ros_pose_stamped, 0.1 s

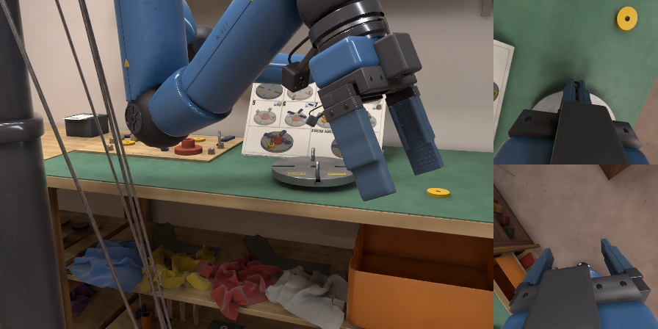R 197 -576 224, 14 -43 -89, -95 -31 0, 94. L 666 -33 62, 29 -25 -92, -64 -77 0, 8. Base. Camera -117 -852 337, 46 85 -26, 88 -48 -1
right_pose: {position: {x: 0.1966, y: -0.5757, z: 0.2244}, orientation: {x: 0.787, y: -0.570, z: 0.189, w: 0.137}}
right_gripper: {position: 0.0940}
left_pose: {position: {x: 0.6655, y: -0.0332, z: 0.0617}, orientation: {x: 0.922, y: -0.335, z: 0.182, w: 0.068}}
left_gripper: {position: 0.0085}
base: {forward: 0.0000, left: 0.0000, turn_left: 0.000}

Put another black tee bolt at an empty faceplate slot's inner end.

right_pose: {position: {x: 0.1965, y: -0.5756, z: 0.2244}, orientation: {x: 0.787, y: -0.570, z: 0.189, w: 0.137}}
left_pose: {position: {x: 0.6645, y: -0.0319, z: 0.0584}, orientation: {x: 0.923, y: -0.335, z: 0.178, w: 0.067}}
left_gripper: {position: 0.0003}
base: {forward: 0.0000, left: 0.0001, turn_left: 0.000}
